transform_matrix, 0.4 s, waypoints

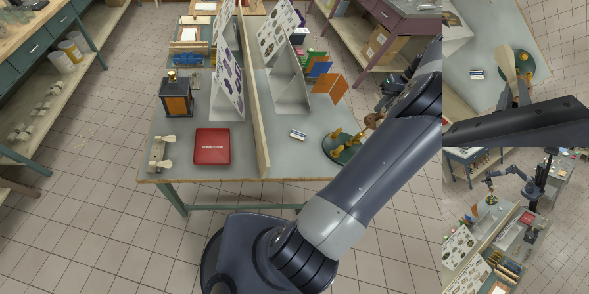R 598 -307 1112, 2 1 -100, -4 -100 -1, 15. Base. Camera 10 167 1590, 53 11 -84, 21 -98 0
matrix: 0.999 -0.035 0.017 0.598 -0.035 -0.999 0.006 -0.307 0.016 -0.007 -1.000 1.112; gripper: 0.015
base: 0.000 0.000 0.000

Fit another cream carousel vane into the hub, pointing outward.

matrix: 0.999 -0.035 0.017 0.604 -0.035 -0.999 0.006 -0.307 0.017 -0.007 -1.000 1.097; gripper: 0.000
